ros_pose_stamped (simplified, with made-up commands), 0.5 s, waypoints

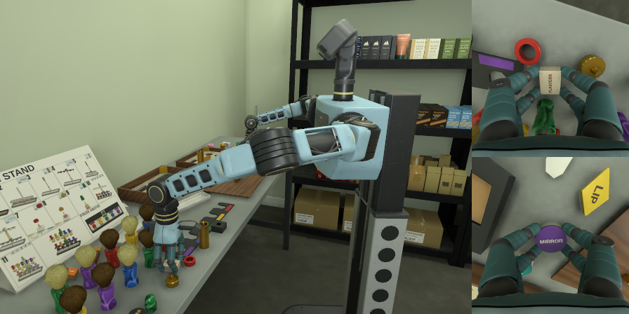R 353 -527 27, 0 0 -100, -28 96 0, 27, tips 19 -20 130, 19 23 130, -19 24 130, -19 -21 130. L 567 313 19, 0 0 -100, 9 100 0, 26, tips 19 21 130, 19 -22 131, -19 -21 131, -19 21 131. Base. Camera 346 1030 553, 5 -95 -30, -100 -5 -1
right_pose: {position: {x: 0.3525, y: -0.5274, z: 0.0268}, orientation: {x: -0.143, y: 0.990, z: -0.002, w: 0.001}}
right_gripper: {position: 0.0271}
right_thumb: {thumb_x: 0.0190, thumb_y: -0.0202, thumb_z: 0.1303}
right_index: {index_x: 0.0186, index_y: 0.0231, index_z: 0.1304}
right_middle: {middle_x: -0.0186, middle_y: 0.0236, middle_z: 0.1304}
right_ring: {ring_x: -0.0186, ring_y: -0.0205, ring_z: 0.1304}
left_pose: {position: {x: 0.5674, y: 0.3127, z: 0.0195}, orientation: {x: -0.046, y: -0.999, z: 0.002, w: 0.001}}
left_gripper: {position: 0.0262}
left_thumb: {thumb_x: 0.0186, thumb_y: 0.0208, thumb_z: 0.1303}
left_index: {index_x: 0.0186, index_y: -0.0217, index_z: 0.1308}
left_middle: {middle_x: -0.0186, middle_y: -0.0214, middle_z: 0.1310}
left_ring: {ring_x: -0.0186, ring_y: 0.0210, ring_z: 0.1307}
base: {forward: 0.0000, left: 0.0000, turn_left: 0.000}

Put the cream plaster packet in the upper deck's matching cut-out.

right_pose: {position: {x: 0.3782, y: -0.4921, z: 0.0988}, orientation: {x: -0.139, y: 0.990, z: -0.001, w: 0.001}}
right_gripper: {position: 0.0123}
right_thumb: {thumb_x: 0.0186, thumb_y: -0.0099, thumb_z: 0.1269}
right_index: {index_x: 0.0186, index_y: 0.0073, index_z: 0.1254}
right_middle: {middle_x: -0.0186, middle_y: 0.0074, middle_z: 0.1253}
right_ring: {ring_x: -0.0186, ring_y: -0.0061, ring_z: 0.1254}
left_pose: {position: {x: 0.5672, y: 0.3131, z: 0.0212}, orientation: {x: -0.046, y: -0.999, z: 0.002, w: 0.001}}
left_gripper: {position: 0.0117}
left_thumb: {thumb_x: 0.0186, thumb_y: 0.0114, thumb_z: 0.1274}
left_index: {index_x: 0.0186, index_y: -0.0061, index_z: 0.1255}
left_middle: {middle_x: -0.0186, middle_y: -0.0056, middle_z: 0.1257}
left_ring: {ring_x: -0.0186, ring_y: 0.0063, ring_z: 0.1256}
